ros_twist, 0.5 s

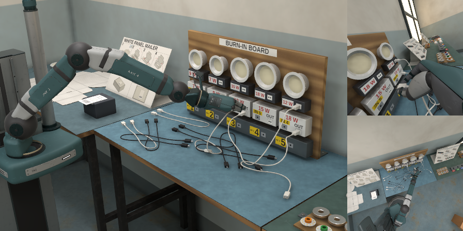R 601 576 190, 9 88 -47, 100 -8 3, 3, tips 15 35 124, 15 60 126, 7 45 63. Base. Camera 1548 -674 802, -67 64 -38, 71 70 -5

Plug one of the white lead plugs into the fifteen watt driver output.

twist: {linear: {x: 0.074, y: 0.114, z: -0.133}, angular: {x: -0.04, y: -0.01, z: 0.06}}
gripper: {position: 0.000}
thumb: {thumb_x: 0.000, thumb_y: 0.000, thumb_z: 0.000}
index: {index_x: 0.000, index_y: 0.000, index_z: 0.000}
middle: {middle_x: 0.000, middle_y: 0.000, middle_z: 0.000}
cmd_vel: {linear: {x: 0.000, y: 0.000}, angular: {z: 0.000}}
